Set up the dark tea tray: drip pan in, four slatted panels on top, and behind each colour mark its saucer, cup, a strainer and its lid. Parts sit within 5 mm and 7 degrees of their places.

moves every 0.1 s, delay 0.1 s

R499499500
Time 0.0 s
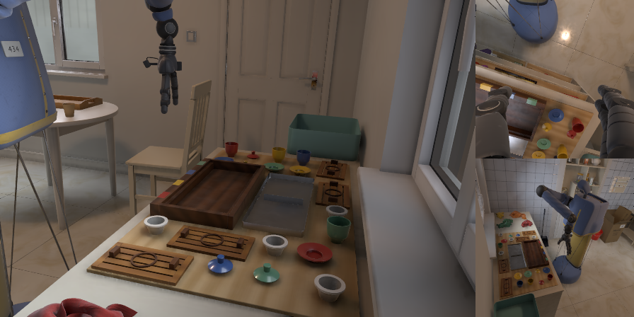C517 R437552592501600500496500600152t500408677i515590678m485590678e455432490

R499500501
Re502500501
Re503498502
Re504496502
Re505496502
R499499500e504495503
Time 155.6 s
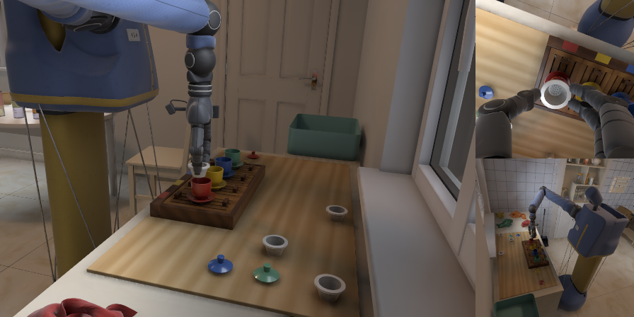C517 R478574486501600499499501600049t500464676i515536678m485535678e403463414

hold
hold
hold
R500507502
R500515502
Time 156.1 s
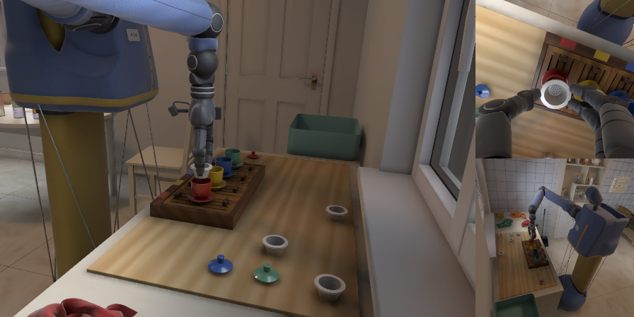C517 R479574486501600500499500600049t500464676i515536678m485535678e404464414

R499517501
R499514501
R499511501
R499507502
hold
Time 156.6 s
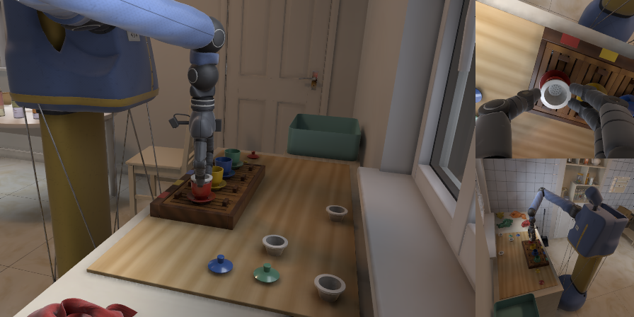C517 R479582486501600500499500600049t500464676i515536678m485535678e405467414

R499500501
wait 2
Rt500507499i500494499m500494499
Rt500502500i500498500m500498500
Rt500499500i500501500m500501500
R499499501499499500500t500498500i500502500m500502500
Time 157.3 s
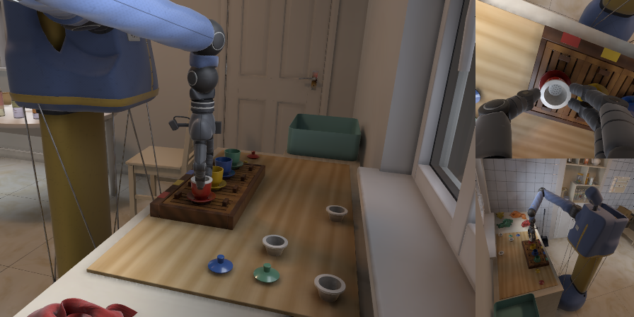C517 R479583486501600500499500600050t500463677i515536678m485536678e405467414

Rt500497500i500504500m500503500
R499499502500500500500t500496500i500504500m500504500
Rt500493500i500507500m500507500
hold
hold
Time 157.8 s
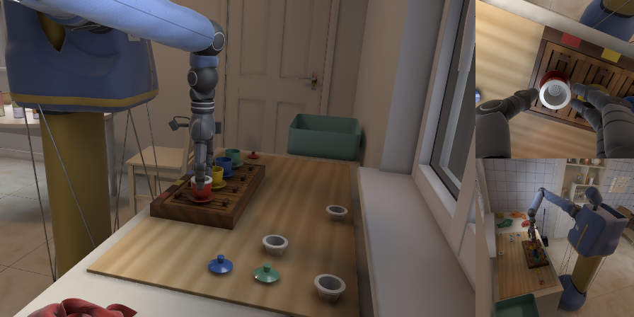C517 R479583486501600500498500600065t500456677i515543678m485543678e405467414

hold
R499497501
R500487500
R503477497
R514477485e493490499
R525483471e497493501
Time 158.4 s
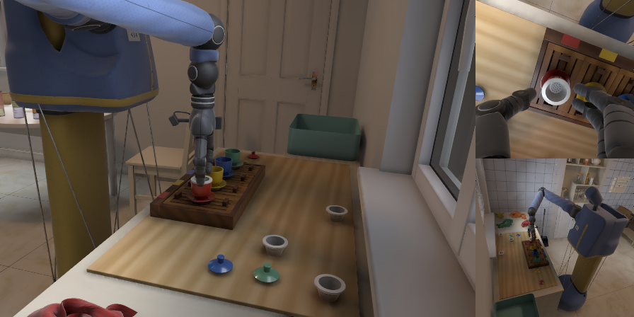C517 R479578485501600500498500600067t500454677i515545678m485544678e404466414

R532492462e500498501
R534499460e503501501
R534502460e507500502
R534504460e509500502
R533505460
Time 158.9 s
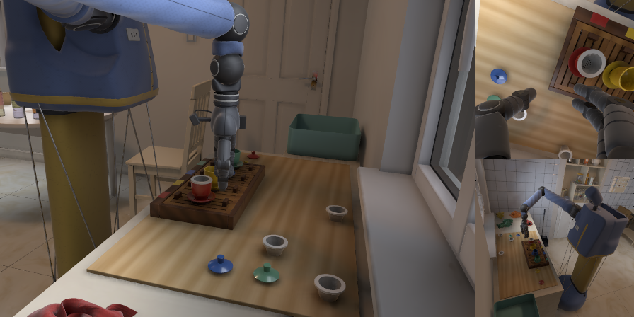C517 R498575464500600501498499600068t500454677i515545678m485544678e406463415

R534505460
R534506460
R534506460
R534506460e522498506
R534505460
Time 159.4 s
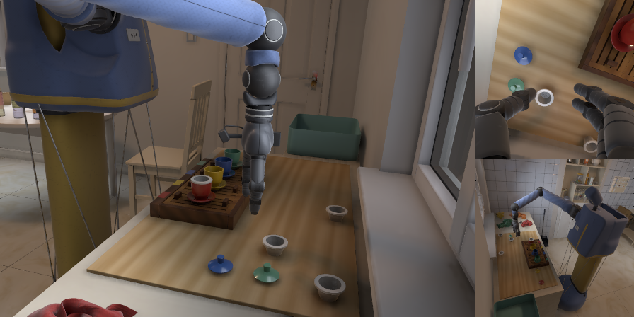C517 R514579443500600501498499600068t500454677i515545678m485544678e413464417

R535504460
R534506460
R534506460
R534507460
R534507461e540505517
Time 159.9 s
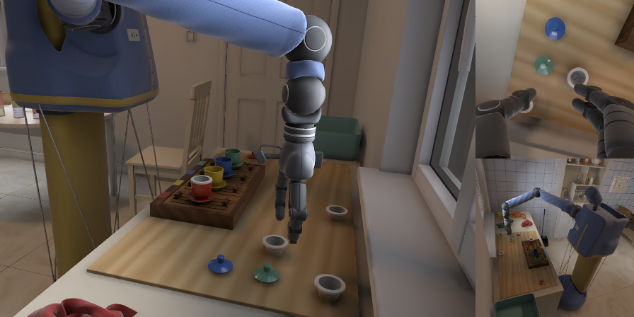C517 R535583419500600501498499600068t500454677i515545678m485544678e432464423

R532509463e543507520
R527509469
R520511477
R510506488498500499500
R503501497
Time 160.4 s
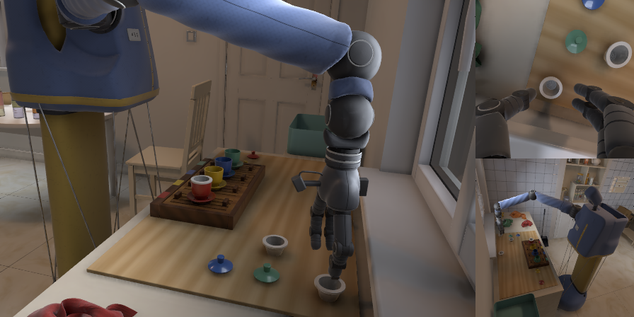C517 R549589401500600500498500600068t500454677i515545678m485544678e448467431

hold
hold
hold
hold
R499507501
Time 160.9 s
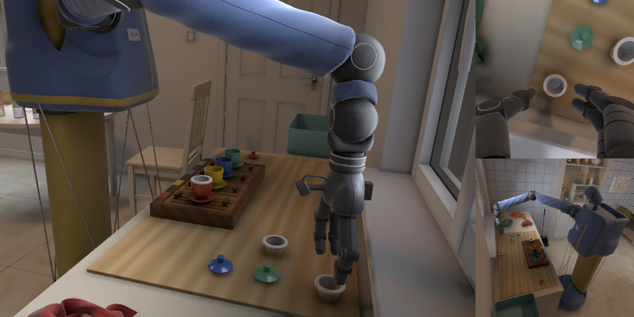C517 R549589401501600499498501600068t500454677i515545678m485544678e448467431

R498515501
R497519501
R498519501
R499516501
R499511501
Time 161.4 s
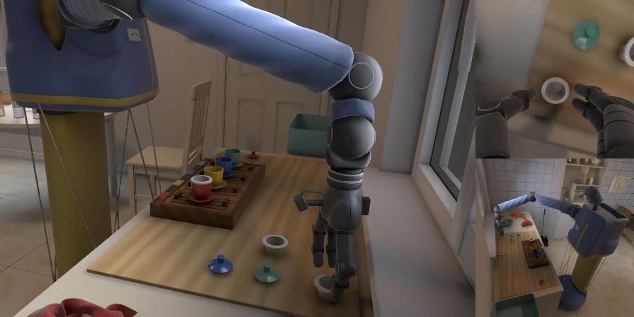C517 R549598401501600499498501600068t500454677i515545678m485544678e450473432

R498505501
hold
hold
hold
hold
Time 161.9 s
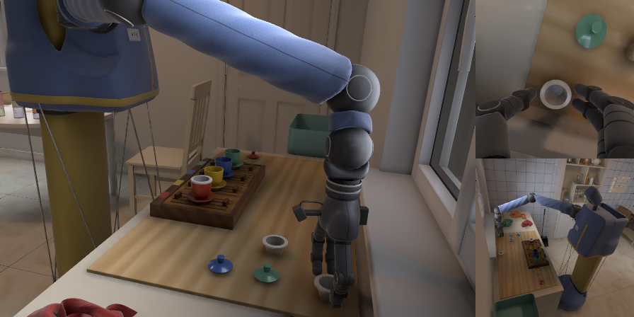C517 R549601401501600499498501600068t500454677i515545678m485544678e450474432

Rt500505500i500495500m500495500
hold
Rt500505500i500495500m500495500
Rt500505500i500495500m500495500
Rt500505500i500495500m500495500
Rt500505500i500495500m500495500
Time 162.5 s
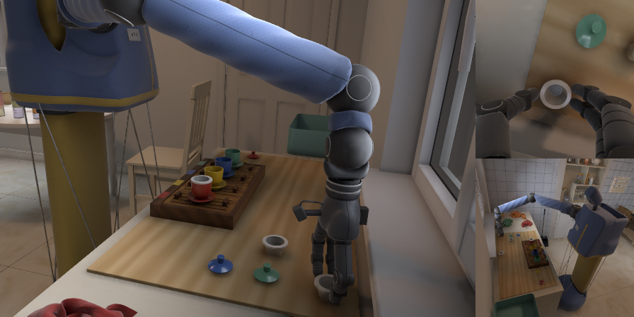C517 R549601401501600499498501600055t500461677i515538678m485538678e450474432

Rt500501500i500499500m500499500
Rt500504499i500497499m500498499
Rt500508498i500494499m500495499
Rt500511497i500492498m500492498
R499493502
R499484503t500510498i500491499m500492499
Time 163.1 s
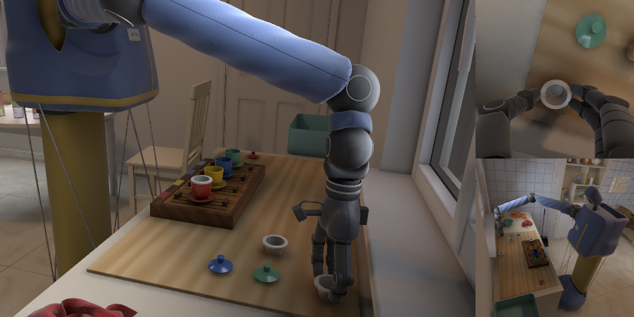C517 R549600401501600499498501600050t500463676i515537678m485536678e449473431

R496474507
R491465513e490483494
R486462522i500492498e484481492
R480466533e477485489
R476474542e476491489
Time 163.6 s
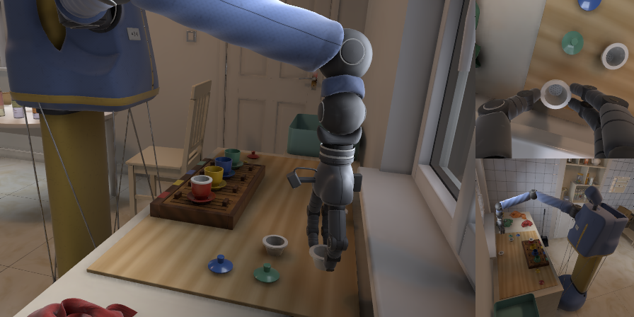C517 R544584410502600499498502600050t500463676i515536678m485536678e439464426

R474480545e477493490
R473487547
R472491549
R472493549
R471495549
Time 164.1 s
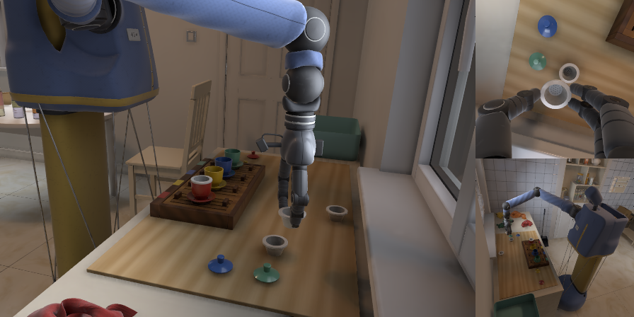C517 R530578434502600498498502600050t500463676i515536678m485536678e425462420

R471495549e486499495
R471495549
R472494549
R472495550
R471496550
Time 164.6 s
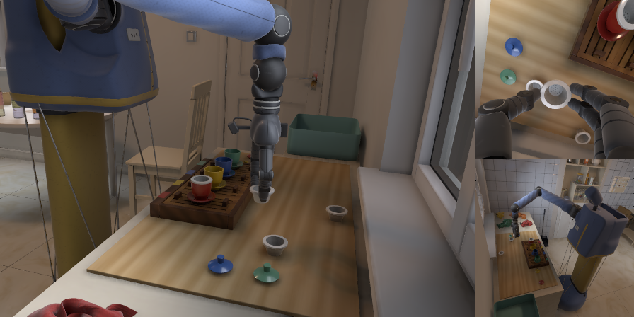C517 R515575460502600498498502600050t500463676i515536678m485536678e419462418

R472496549e497500498
R472495549e501498500
R472494550e504495501
R472495550e508488503
R472495549e512488505
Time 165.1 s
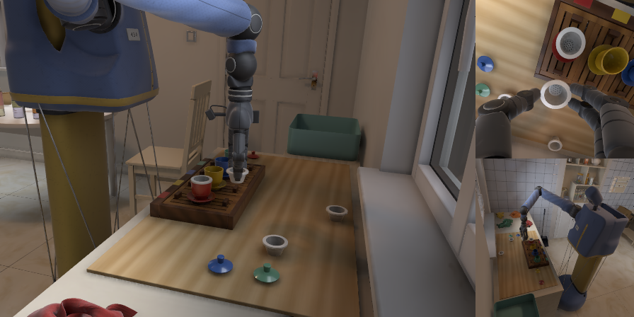C517 R501573483502600499498501600050t500463676i515536678m485536678e419460419

R472496548501500501500e513493505
R472498548e516497506
R475500544e516500505
R480503536e516502506
R486504525e511503504
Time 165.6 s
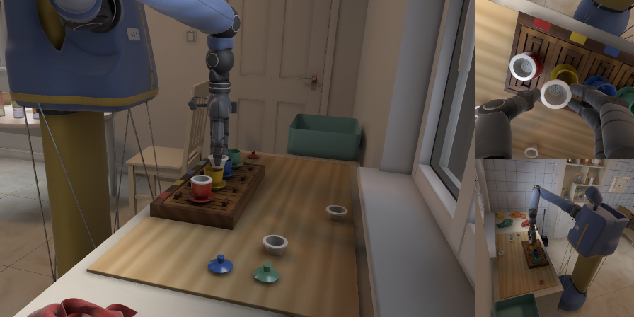C517 R487573509502600499498501600050t500463676i515536678m485536678e431456423

Re502502500
R498499503
hold
R499499501501500500500
hold
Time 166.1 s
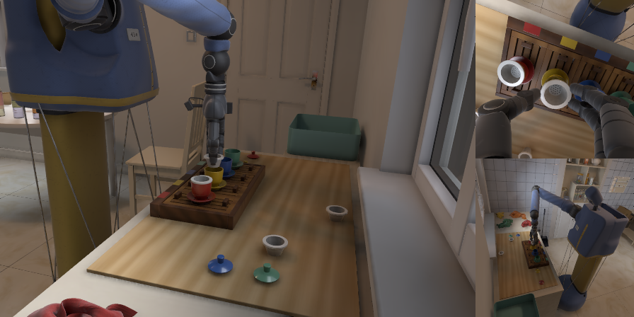C517 R485574511501600500498500600050t500463676i515536678m485536678e433456424

hold
R499506501
R500514501
R500516501
R500514501500501500500
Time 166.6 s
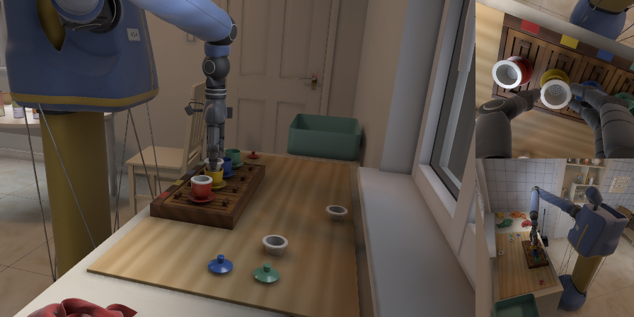C517 R486578511501600500498500600050t500463676i515536678m485536678e433458424

R499511501
R499507501
hold
hold
hold
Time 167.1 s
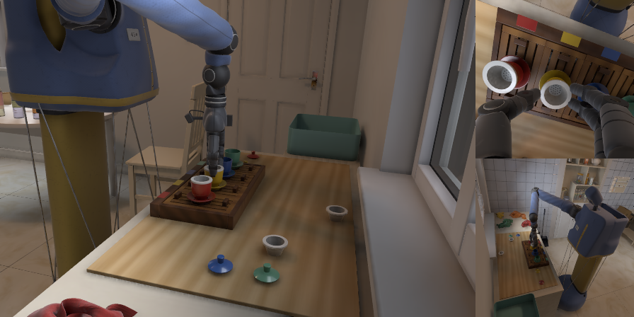C517 R486583511501600500499500600050t500463676i515536678m485536678e434461424

Rt500507499i500494499m500494499
Rt500503500i500498500m500498500
Rt500499500i500501500m500501500
Rt500498500i500502500m500502500
Rt500497500i500503500m500503500
Rt500496500i500504500m500504500
R499499502t500494500i500506500m500507500
Rt500495500
hold
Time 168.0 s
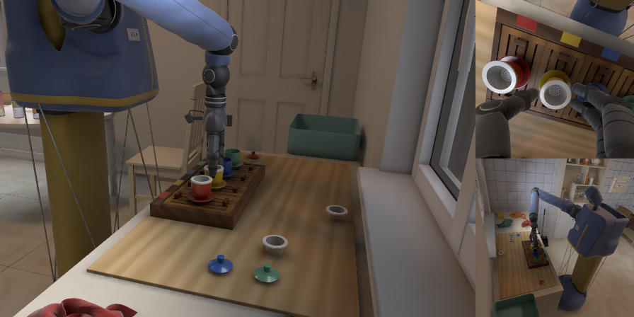C517 R486583511501600500499500600065t500456677i515543678m485543678e434461424

hold
R500497501t500499500
R500487500
R502478497e490488497
R509478484
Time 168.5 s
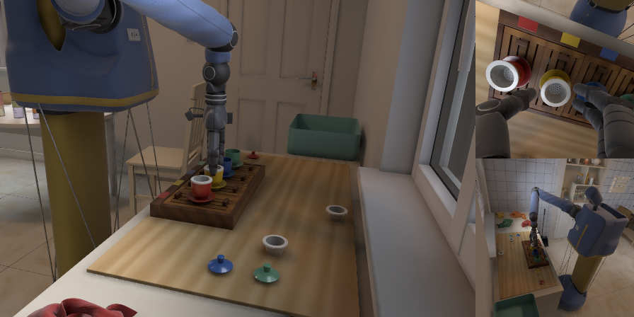C517 R486579510501600501499499600068t500454677i515544678m485545678e432458424

R518485469
R523494459
R525501456
R525505456499499500500e486503495
R525506456
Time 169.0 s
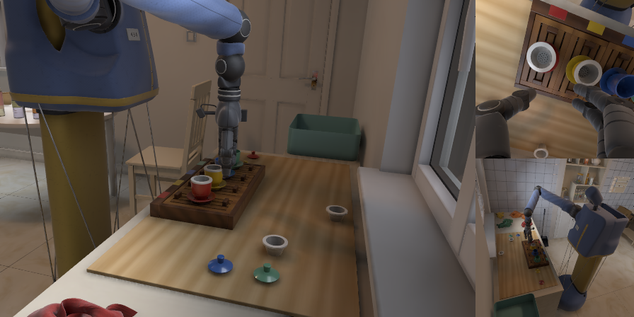C517 R498577489500600501499499600068t500454677i515544678m485545678e422458420

R525506457
R524507457
R524508457e498503499
R524508456
R525508456
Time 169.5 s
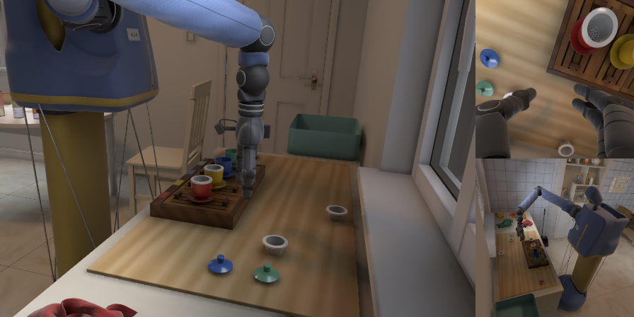C517 R512581465500600501498499600068t500454677i515544678m485545678e420460419

R525509457
R525509458
R523510460e512501504
R519511467e514501505
R514510476498500499500e512505504
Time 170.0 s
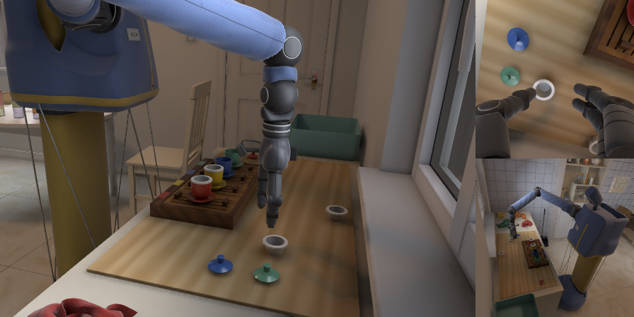C517 R524587442500600501498499600068t500454677i515544678m485545678e425461420

R507506488
hold
R500498502
hold
hold
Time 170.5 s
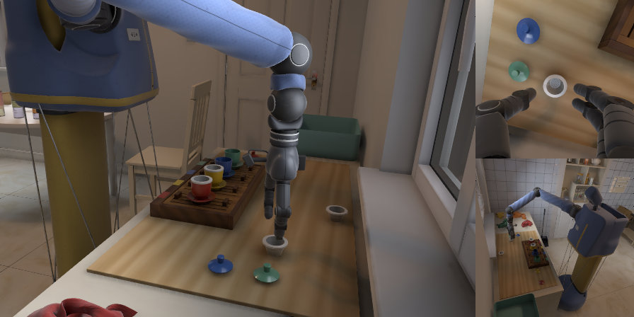C517 R526589439501600499498501600068t500454677i515544678m485545678e426462421

R499499501
hold
hold
R498506501
R498514500
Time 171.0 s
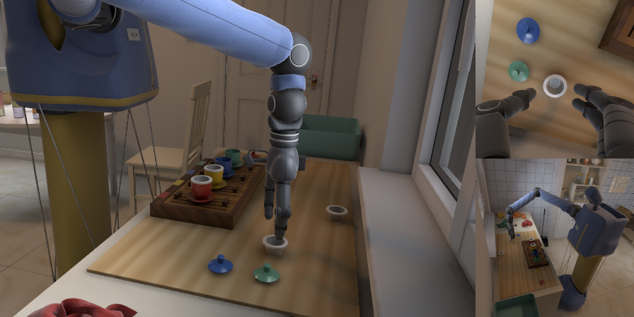C517 R526590439501600499498501600068t500454677i515544678m485545678e426463421

R498519500
R500518501
R499516501
R499511501
R498505502
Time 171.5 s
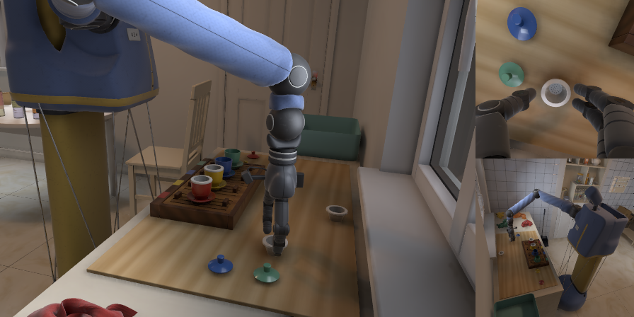C517 R526600438501600499498501600068t500454677i515544678m485545678e429467421

hold
R499498501
hold
Rt500504500i500496500m500496500
Rt500505500i500495500m500495500
Rt500505500i500495500m500495500
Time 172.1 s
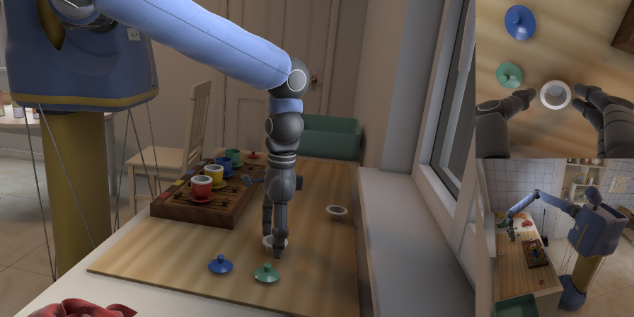C517 R526601439501600499498501600064t500456677i515543678m485543678e429468421

Rt500505500i500495500m500495500
Rt500505500i500495500m500495500
Rt500505500i500495500m500495500
Rt500505500i500495500m500495500
Rt500501500i500499500m500499500
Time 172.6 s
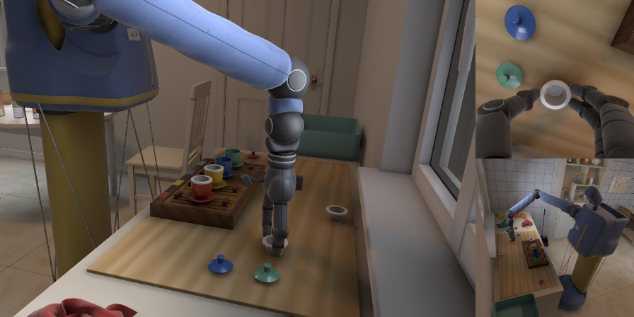C517 R526601439501600499498501600052t500462677i515536679m485537679e429468421

Rt500505499i500497499m500497499
Rt500509497i500494498m500494498
R499497501t500511497i500492498m500492498
R499489502
R499479504m500491499e497492499
R496468510e493487498
R493462518e492486498
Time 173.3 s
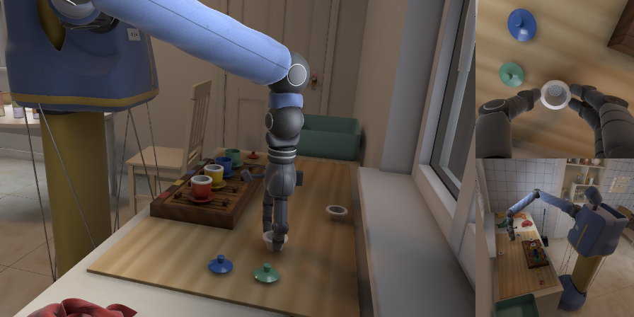C517 R526597439501600499498501600049t500464676i515535678m485536678e427466421

R489463530501500500500
R486467541
R483475547
R482481550e503493502
R482486552
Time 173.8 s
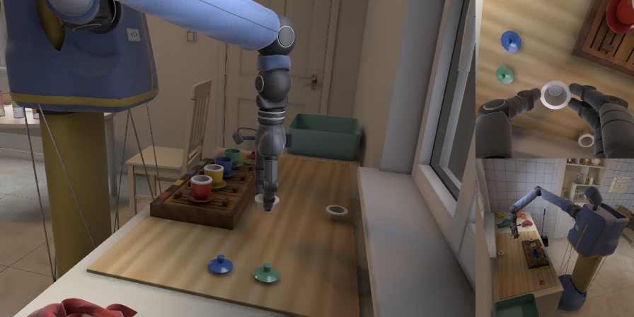C517 R519579458502600500499500600049t500464676i515535678m485536678e422459420

R481489553
R480491553
R480492553e514496506
R481492553e518494508
R481492554e519495508
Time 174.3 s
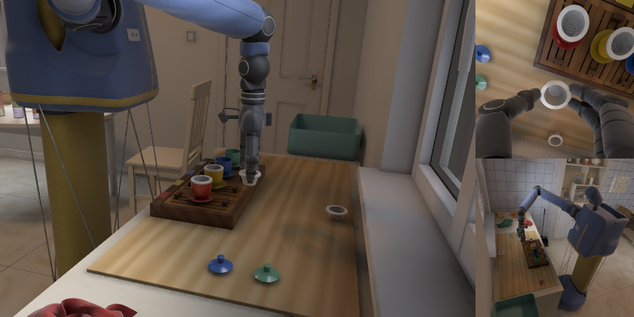C517 R509574486502600500498500600049t500464676i515535678m485536678e429456423

R481492553e520495509
R481492553
R481492553
R481493553
R481496552e532496519
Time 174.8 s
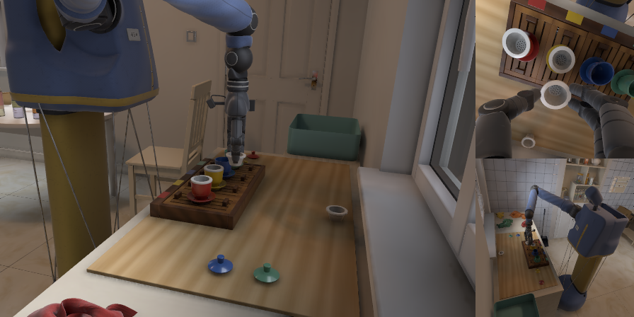C517 R499571514502600500499500600049t500464676i515535678m485536678e444453430

R482499550e533497520
R485505541e528502517
R489510531e521507512
R494508517
R497502506
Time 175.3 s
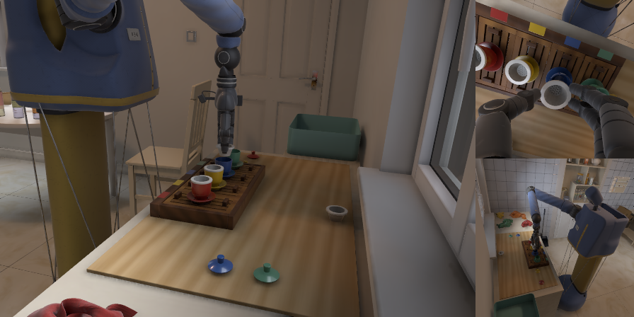C517 R492573536502600500498500600049t500464676i515535678m485536678e459453440

hold
hold
hold
R500507502
R500515502500500501500
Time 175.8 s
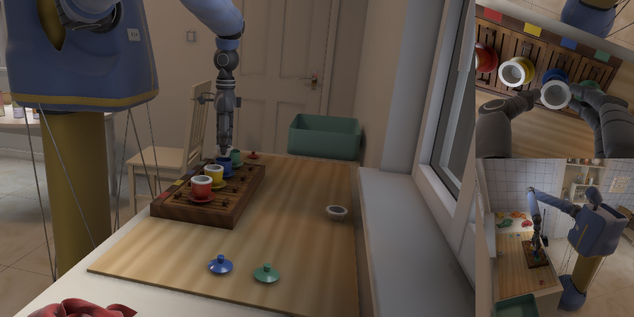C517 R492574536501600501498499600049t500464676i515535678m485536678e459453440

R499517501
R499515501
R499511501
R499508502
hold
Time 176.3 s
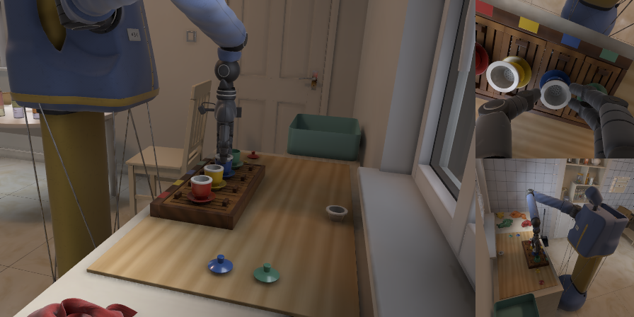C517 R492582536500600501499499600049t500464676i515535678m485536678e461459440

hold
R499499501
hold
Rt500507499i500494499m500493498
Rt500502500i500498500m500498500
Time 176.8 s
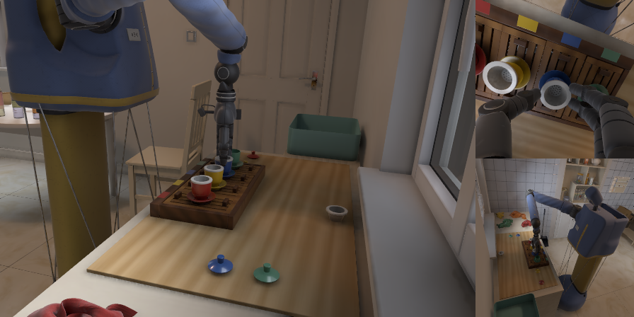C517 R492583536501600501498499600051t500463677i515536678m485537679e461460440

Rt500499500i500501500m500501500
Rt500498500i500502500m500502500
Rt500497500i500504500m500503500
Rt500496500i500504500m500504500
Rt500493500i500507500m500507500
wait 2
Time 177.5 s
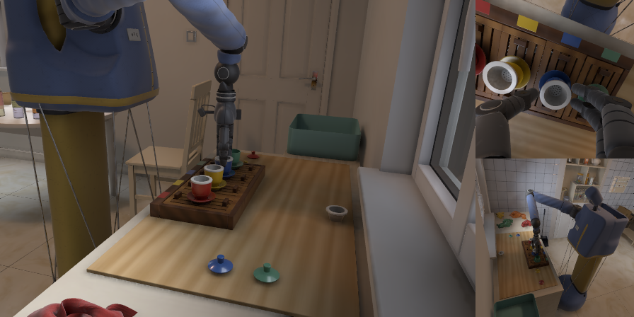C517 R492583536501600501498499600063t500457677i515542678m485542678e461460440

hold
R499497501
R500487501e495491497
R504478498e491485495
R517478490e488487493
R531485482e489493494
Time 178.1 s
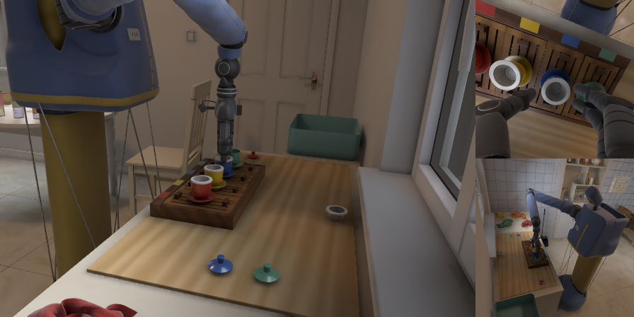C517 R493577535501600501498499600067t500454677i515544678m485545678e459455439

R541493476e491497494
R544499473e494501496
R545503473e497503497
R544505474e501505500
R543506474e503505501
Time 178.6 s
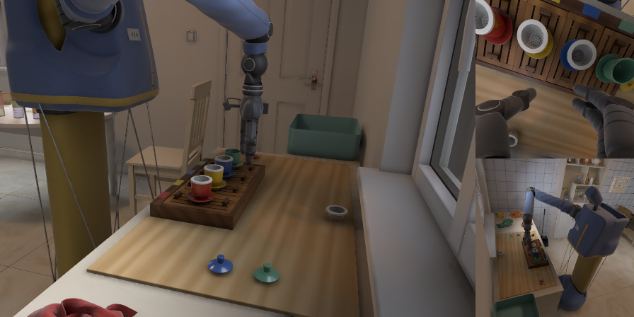C517 R516576521500600501498499600067t500454677i515544678m485545678e458454438

R543506473e506504504
R543507473
R544507474
R544507474
R544507474e515504511
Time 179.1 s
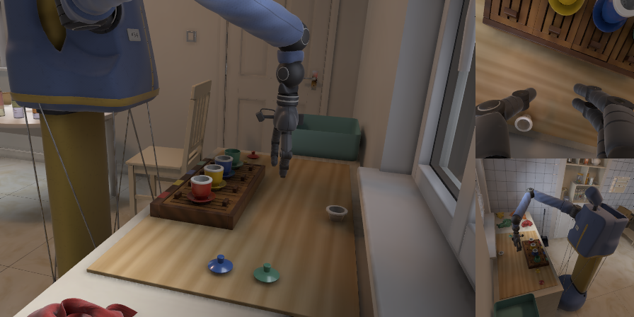C517 R537580507500600501498499600068t500454677i515544678m485545678e461456441

R544507474499501498500
R544507474
R542509474
R540510476e521507518
R533511480e521509518
